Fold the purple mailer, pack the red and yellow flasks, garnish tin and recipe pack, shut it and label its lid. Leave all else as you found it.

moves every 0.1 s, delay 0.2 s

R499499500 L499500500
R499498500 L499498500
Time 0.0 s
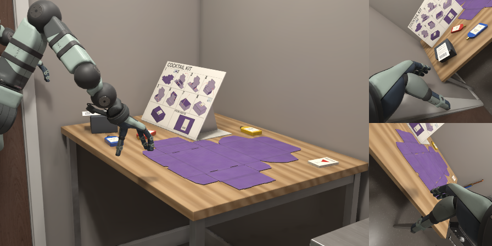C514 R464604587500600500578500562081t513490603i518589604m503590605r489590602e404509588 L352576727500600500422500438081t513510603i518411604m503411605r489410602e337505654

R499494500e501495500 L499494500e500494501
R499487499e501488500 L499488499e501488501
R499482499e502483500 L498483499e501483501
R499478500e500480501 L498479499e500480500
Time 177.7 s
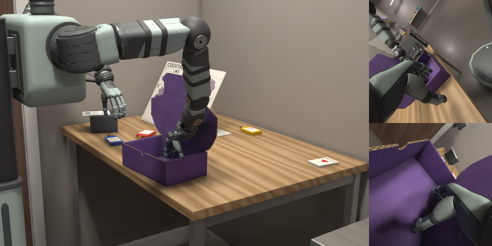C514 R494625627503600505446498584081t512489603i518589604m503590605r489591602e506519566 L438593652503600496439505579064t512499604i518423605m503422605r490422602e368509694

L499499498
hold
hold
R485502506500495500500e497505507 L500497506495494500500
R472506513500491500500 L501495514491488500500
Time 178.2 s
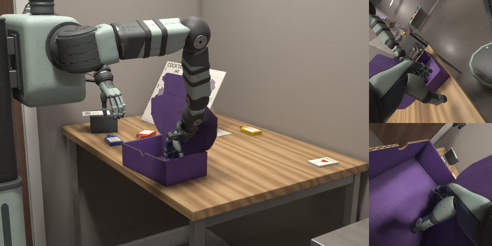C514 R494625627503600505446498584081t512489603i518589604m503590605r489591602e506519566 L438593652503600496439505579064t512499604i518423605m503422605r490422602e367509694

R477510510500493500500 L503495521489485499500
R492514503 L507495524489486499500
R499516499 L513495524489486500500
R501515498 L516496523489486500500
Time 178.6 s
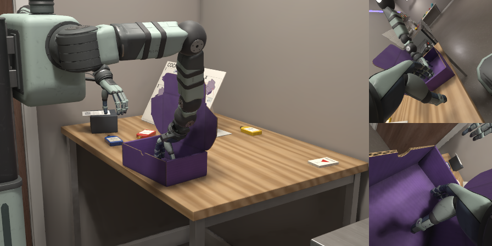C514 R486629631503600505439498579081t512489603i518589604m503590605r489591602e504523572 L440591660507598481425518564064t512499604i518423605m503422605r490422602e359515693

R501514496 L517498522489486500500
R501514496498500499500 L517499524489485500500
L518499522489485500500
Rt501503501m500502502 L519500519489485500500
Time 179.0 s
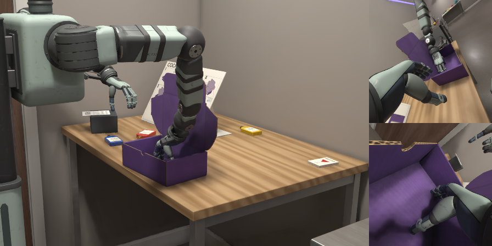C514 R485630631502600507439496579081t512487602i518589604m503588604r489591602e503525572 L447589669512593466413526542064t512499604i518423605m503422605r490422602e360517694

L518500516489486500500
R502513495t501505501m499503502 L517500514489486500500
Rt500505502m499504502 L517500512490485500500
Rt500506502 L517500510490485500500
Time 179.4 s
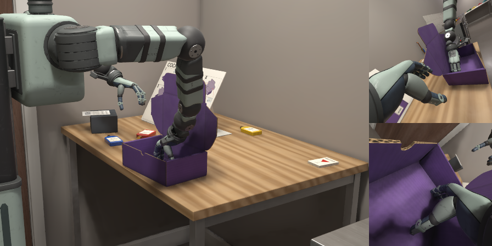C514 R485630632502600508438495579081t513487602i518589604m504588605r489591602e504525572 L455589677520587454406531517064t512499604i518423605m503422605r490422602e364519695

L517500508489486500500
Rt500506502 L516500507489486500500
Rm498504501 L516500506489485500500
Rt500506502 L516500504489485500500
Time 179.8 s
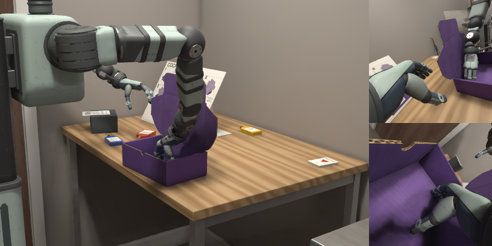C514 R486630631502600508438495579081t513488603i518589604m504589605r489591602e504525571 L463589680530579446405531491064t512499604i518423605m503422605r490422602e367522696

Rt500506502 L515500503489485500500
Rm498504501 L515499503489485500500
Rt500506502 L515499503489485500500
Rm497505501 L515498503489486500500
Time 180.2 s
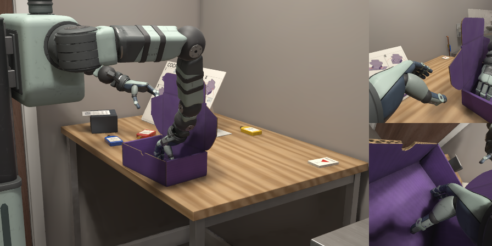C514 R486630631502600508438495579081t513489603i518589604m504589605r489591602e504525571 L470588682543569442410526465064t512499604i518423605m503422605r490422602e369524696

L515499502489486500500
Rt500506502 L515499502490485500500e505507500
L514498502490485500500
L513498502489486500500
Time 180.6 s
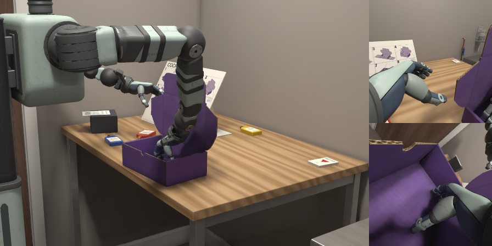C514 R486630631502600508438495579081t513489603i518589604m504589606r489591602e504525571 L477587682556560442421518442064t512499604i518423605m503422605r490422602e372527697

Rt500506502 L513498502489486500500
L513499502489485501500
L515501501490487501500
L515504499491489499500
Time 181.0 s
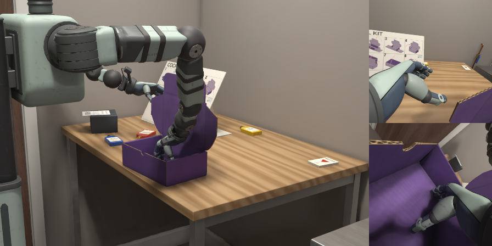C514 R486630631502600508438495579081t512489603i518589604m503589606r489591602e504525571 L483586683568551447436506424064t512499604i518423605m503422605r490422602e376528697

L509511496491493494500
Rt501506502 L501517492491498489500
L496518490492500487500
Rm498505500 L494516488493501487500
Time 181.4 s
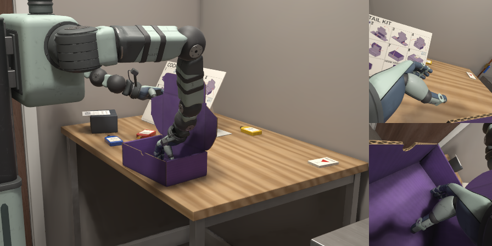C514 R486630631502600508438495579081t512489603i518589604m503590606r489591602e504525571 L487590681577537448444499417064t512499604i518423605m503422605r490422602e382534697

L488510485496502489500
L482503482499503490500
Rm497505500 L479500481501503491500
Rt501506502 L481500479502504492500
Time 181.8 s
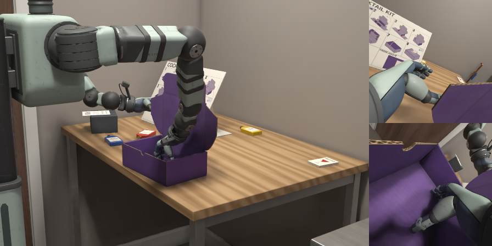C514 R486630631502600508438495579081t513489603i518589604m504590605r489591602e504525571 L482593675580520443442504419064t513499604i518423605m503422605r490422602e383543695

L486500477504506493500
L491501475505507493500t500503500
L496501483503505496500t501505500
Lt501508500
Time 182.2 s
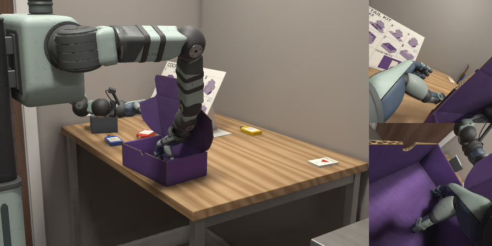C514 R486630631502600508438495578081t513490603i518589604m503590605r489591602e504525571 L475593665578514438437516424058t512493605i518423605m503422605r490422602e382548694

L500500498500501500500t501509499
Rm497505500 Lt501509499
Lt501510499
Lt501509499
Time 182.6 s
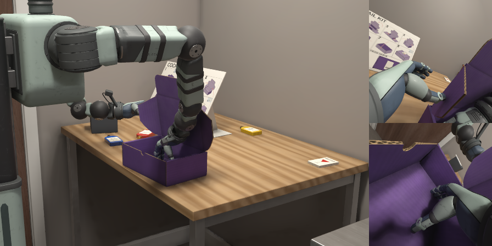C514 R486630631502600508438495578081t512490603i518589604m503590605r489591602e504525571 L474593663577514437436517425061t512496605i518423605m503422605r490422602e382548694

hold
L502501499t501507499
L504502492499503502500
L506503483498507505500t501506499
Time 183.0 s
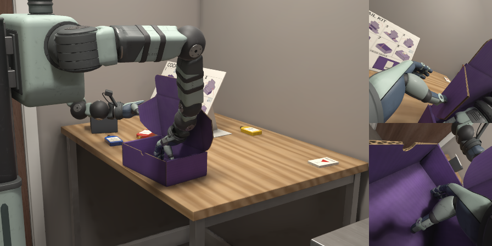C514 R486630631502600507438496578081t512490603i518589604m503590605r489591602e504525571 L474593663576514437435517426065t513500605i518423605m503422605r490422602e382548694

L511502480498508506500t501505499
L516501481497508505500t501503499e511496501
L519502483498507504500t500501499
Rm498504500 L519501485499506503500t500499500
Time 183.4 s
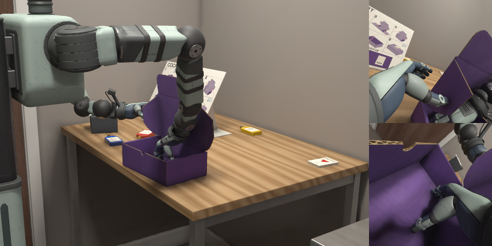C514 R486630631502600507438496578081t512489603i518589604m503590605r489591602e504525572 L478594655568517428427510433069t513504604i518423605m503422605r490422602e386547694

L514500490t499498500
L506500496t500497500
Rm499502500 Lt500497500
Rm499501501 Lt499497500
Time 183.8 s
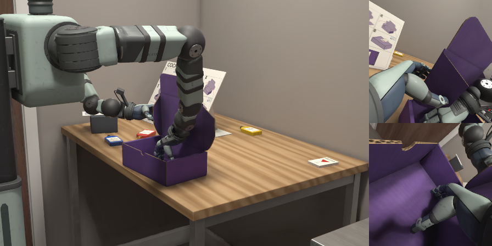C514 R486630631503600507438496579081t513489603i518589604m502592604r489591602e503525572 L483594651563518424423507437067t513502604i518423605m503422605r490422602e391546694

Rm500500501
Rt501507501 L501501500t499497501i500501500m500502500r500502500
L502501499499500501500i500505500m500505500r500506500
Rm500499502 L504502497
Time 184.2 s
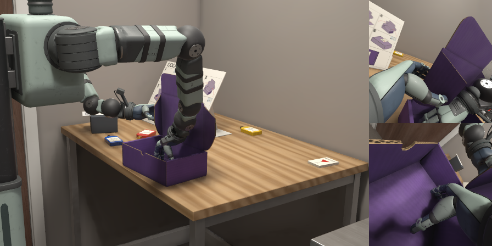C514 R486630631503600507438496579081t513488603i518589604m503592604r489591602e503525572 L483594651563518425423507437065t513500604i518423605m503422605r490422602e391546694

L505502496i500505500m500505500r500505500
Rt501507502m500498502 L505501497499500501500i500505500m500505500r500505500
Rm500497502 L505501497i500505500m500505500r500505500
Rt500507502m500496502 L505501497499501501500i500505500m500505500r500505500
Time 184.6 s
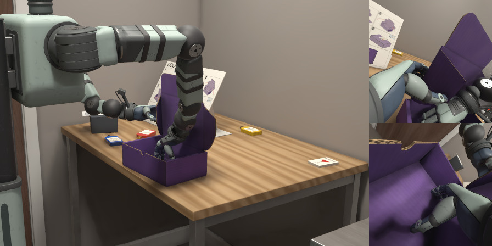C514 R486630631503600507439497579081t513489603i518589604m503593605r489591602e503525572 L484595649563518424422505437057t513499604i518429605m503429605r490429602e392547693

Rm500496502 L504501496i500505500m500505500r500505500
Rm500496502 L504501496i500505500m500505500r500505500
Rt500509503m500496502 L504501496499500501500i500505500m500505500r500505500
Rm500495502 L504501497i500505500m500505500r500505500
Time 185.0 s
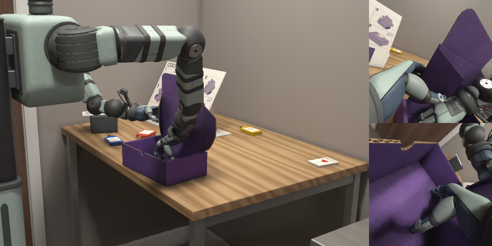C514 R486630631503600507439496579081t513488602i518589604m503592605r489591602e504525572 L486595648562517423422504438051t512498604i518436605m503435605r490436602e394547693

Rt500510503 L503501498i500505500m500505500r500505500
Li500505500m500505500r500504500
Rm500494502 Li500506500m500505500r500504500
Li500506500m500505500r500504500
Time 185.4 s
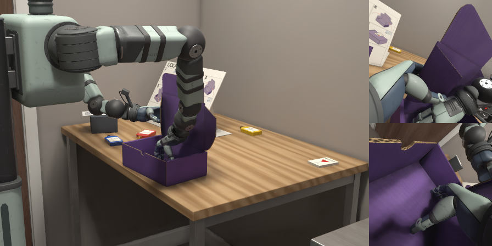C514 R486630631502600507439496579081t513488603i518589604m503591605r489591602e504525572 L487595647561517423422503438044t512498605i518442605m503441605r490442602e395547693

Rt499510502 Li500506500m500505500r500504500
L501500500500500501500i500501500m500505500r500504500
Rt499511503m500493503 L502500500499500502500i500502499m500501500r500505500
Rt499512503 L503500501498500503500t501481500i499510497m500503498r500506500
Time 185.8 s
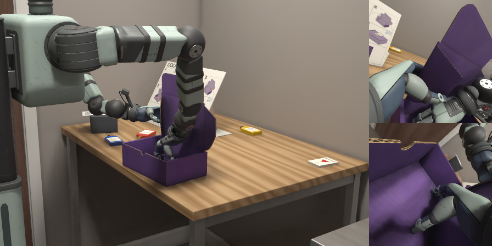C514 R486630632503600507439496579081t513488603i518589604m503591605r489591602e504525572 L487595647561518423422502438040t512499604i518447606m503447606r490446602e395547693

L502500501498500502500t503463495i499519493m501508496r500504499
Rt499512503m500492502 Lt504453487i499523488m501511494r500507498
Rt499513503 Lt503467489i499520489m500508496r501509496
L500500501t503473486i498527487m500515496r500504499
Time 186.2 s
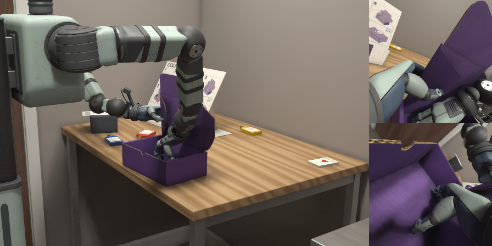C514 R486630631502600507439496579081t513488603i518589604m503592605r489591602e504525572 L488595647561517422421499438005t513473603i517457603m504454602r490452601e395546693

Rm500491502 Li497528486
Rt499514503 Lt504472485i497530483m501516495r500503499
Rm500490502 Lt504468483i496527482r500503499
Rt499515503 Li496525484
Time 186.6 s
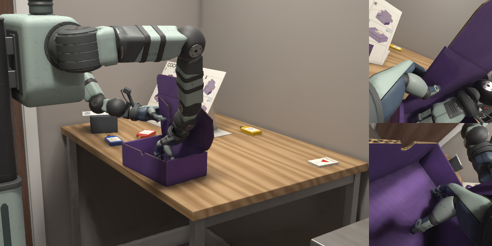C514 R486630631503600507439496579081t513488603i518589604m503591605r489591602e504525572 L487595648561517423422499438003t512476603i517462604m504459604r490455601e395546693

Rt499516504 Lt505465482i496523484
Rm501490503
Rt499517504m501489503
hold
hold
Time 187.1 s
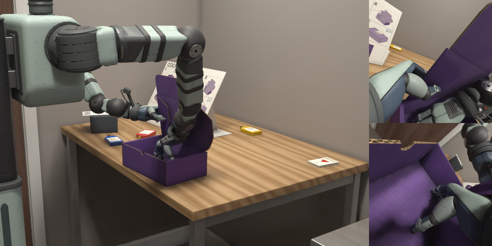C514 R486630631503600507439496579081t513489603i518589604m503591605r489591602e504525572 L488595648561517423422499438003t512477603i518463604m503460604r490456600e395546693

Rt499517504 Li496523485m502513492r501502500
Rm500488503
hold
Rm501487503
Lr500503499
hold
Rm500486502 Li496522485m502514491
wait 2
Rt500516503m501485502
hold
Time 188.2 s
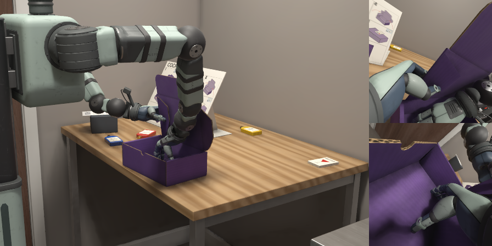C514 R486630631503600507439496579081t513490603i518589604m503591605r489591602e504525572 L488595648561517423422499438003t512477603i518463604m503460604r490457601e395546693

Rm501485503 Lt506465482i496521486m502514490
hold
hold
Rm500484503
hold
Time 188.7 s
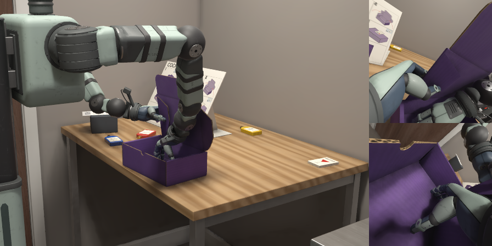C514 R486630632503600507439496579081t513489603i518589604m503591605r489591602e503525572 L488595648561517423422499438003t512477603i518463604m503460604r490457601e395546693

Rt499517504
Li497521487m502515490r500503498
hold
R501514495t500510502i500493501m500490501r500497500 Lt504475491i498514492m501510493r500502499
Rt500508502i500490501m500491500r500494500 Lt501494499i500503499m500503499r500501500
Rt500510502m500489500r500491500 Lt500501500i501500500m500499500r500499500
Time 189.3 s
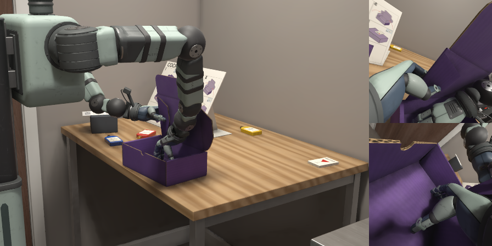C514 R486630632502600508439495579081t513489603i518589604m503591605r489590602e504525572 L488595648561517423422499438003t512477603i517463604m503460604r490457600e395546693

Rt500513503i500494501m500495501r500491500
Rt500526505i500483502m500489502 Lt500500499i499500500m500499499r500499500
Rt501545503i499473500m501484501 Lt500500499i499499500r500499500
Rt502556499i499466499m501480501 Lt500502500i500497501m500497500r500496500
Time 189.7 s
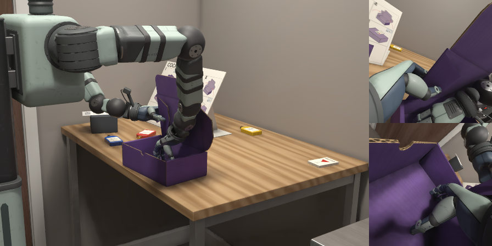C514 R485630632502600507439496579081t512487602i518584604m503589604r489580603e503525572 L487595648561517423422499438008t512480604i518461604m503458604r490456601e395546693

Rt503553497i500470498 Lt501504500i500489499m500489500r500490501
Rt504548492i500477497m500491499 Lt501506501i500480499m500486500r500489501
Rt504539491i500490499m500494499 Lt501508500i500475496m500482500r500489501
Rt502494497i501524501m500508500 Lt501511500i499474495m500486501r500489500
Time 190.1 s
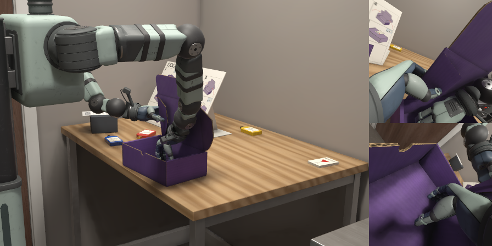C514 R486629631504600505439498579047t511505607i517558605m504570605r489578603e503523572 L487595648561517423421499438019t512484604i518454605m503451604r490449601e395546693

Rt502491497i501525502 Lt501513500i500487501m500489501r500488500
Rt503490497i501526501m500510501 Lt501515499i500494503m500490501r500488500
Ri501528501m499509501 Lt501515498i500497503m500490500r500488500
Rt503495499i501532499m499508501 Lt501515497i500494501m500489500r500488500
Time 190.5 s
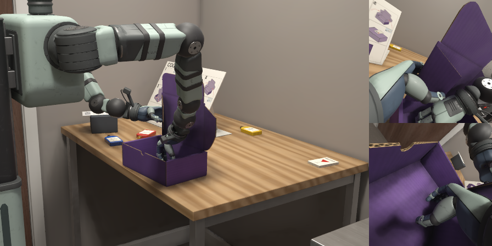C514 R486630631504600505439499579050t511502604i517557604m504572604r489578603e503524573 L487595648561517423421499438055t513498604i517427603m503434605r490434602e395546693

R500500500499500499500t503496500i501536498m499508501 Lt501513497i500491501m500489500r500489500
Rt503497500i501538496 Lt501510496i500490500m500489500r500489500
Rt500501501i501514497m501500500 Lt499500500i500491499m500489500r500490500
Rt498503502i500491502m500498500 Lt499494503i500494499
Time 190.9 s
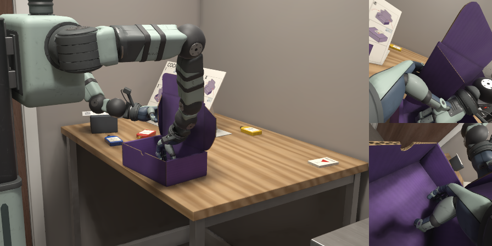C514 R487629631504600505438499579074t514498603i518586604m503581606r489578603e503523573 L488595648561517423421499438081t514517601i518419605m503420605r489419602e395546693

Ri499485504 Lt500492504i500496499r500496500
R499501497500500500500t499502501i499487503m500498500 Lt499492503
R499505496t500502500 Lt499494502
R500513494499500501500m501498500 L502501499t499495501
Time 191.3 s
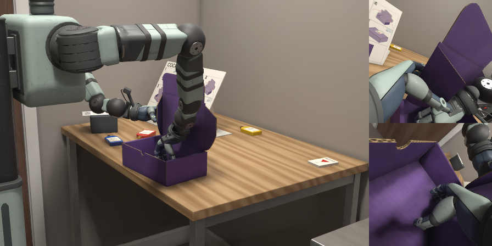C514 R486630632504600505438498579069t512499604i518582605m503579605r489578603e503523573 L487595648561517423422499438081t514513602i518411604m503411605r489411602e394546693

R500517492t501503500
hold
R501507488t502504501i501498500m501499501 L501501502t498498500
R502488482499500501500t503504501i502497500 L498501505
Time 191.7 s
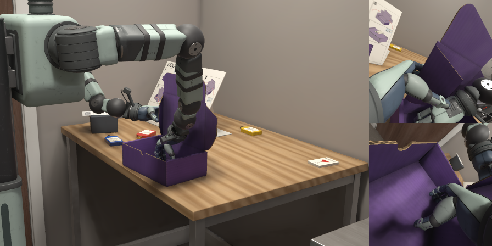C514 R486630632504600506439498579067t511499604i516579605m503578605r489578603e503524573 L487595648561517423422499438081t513509603i518413605m503411605r489410602e395546693

R503470476t505502501m501497501 L495500506501500499500t498497501
R503459474t501500500i501499500m500499500 L492498504
R502460469t500498500i500501501 L489498505t500498500
R503462468i499501500 L489499508t501502500
